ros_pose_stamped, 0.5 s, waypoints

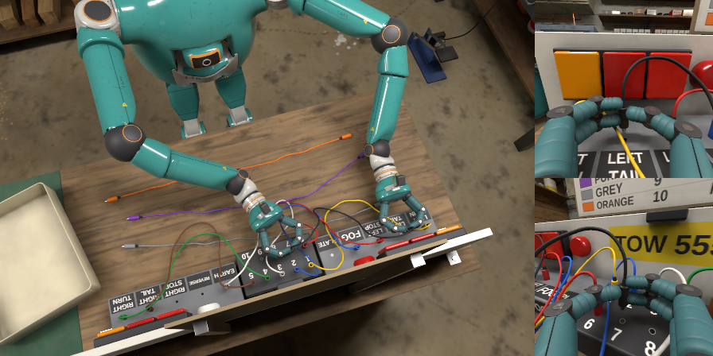R 729 72 87, 94 35 1, 35 -94 5, 5, tips 0 -11 128, 12 10 129, -12 10 130. L 768 367 89, 100 -5 2, -5 -100 -4, 4, tips 0 11 129, 12 -9 130, -12 -11 130. Base. Camera 884 -59 1110, -33 12 -94, 30 95 1
right_pose: {position: {x: 0.7285, y: 0.0716, z: 0.0869}, orientation: {x: -0.691, y: -0.142, z: -0.701, w: 0.109}}
right_gripper: {position: 0.0045}
right_thumb: {thumb_x: 0.0000, thumb_y: -0.0114, thumb_z: 0.1277}
right_index: {index_x: 0.0115, index_y: 0.0103, index_z: 0.1294}
right_middle: {middle_x: -0.0115, middle_y: 0.0103, middle_z: 0.1298}
left_pose: {position: {x: 0.7677, y: 0.3671, z: 0.0894}, orientation: {x: 0.700, y: -0.033, z: 0.714, w: 0.003}}
left_gripper: {position: 0.0039}
left_thumb: {thumb_x: 0.0000, thumb_y: 0.0109, thumb_z: 0.1291}
left_index: {index_x: 0.0115, index_y: -0.0094, index_z: 0.1299}
left_middle: {middle_x: -0.0115, middle_y: -0.0107, middle_z: 0.1302}
base: {forward: 0.0000, left: 0.0000, turn_left: 0.000}

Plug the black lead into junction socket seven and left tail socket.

right_pose: {position: {x: 0.7278, y: 0.0718, z: 0.0847}, orientation: {x: -0.691, y: -0.143, z: -0.700, w: 0.110}}
right_gripper: {position: 0.0000}
right_thumb: {thumb_x: 0.0000, thumb_y: 0.0055, thumb_z: 0.1156}
right_index: {index_x: 0.0115, index_y: -0.0039, index_z: 0.1213}
right_middle: {middle_x: -0.0115, middle_y: -0.0051, middle_z: 0.1208}
left_pose: {position: {x: 0.7673, y: 0.3664, z: 0.0881}, orientation: {x: 0.701, y: -0.033, z: 0.713, w: -0.001}}
left_gripper: {position: 0.0000}
left_thumb: {thumb_x: 0.0000, thumb_y: -0.0073, thumb_z: 0.1153}
left_index: {index_x: 0.0115, index_y: 0.0057, index_z: 0.1206}
left_middle: {middle_x: -0.0115, middle_y: 0.0057, middle_z: 0.1201}
base: {forward: 0.0001, left: 0.0002, turn_left: 0.000}
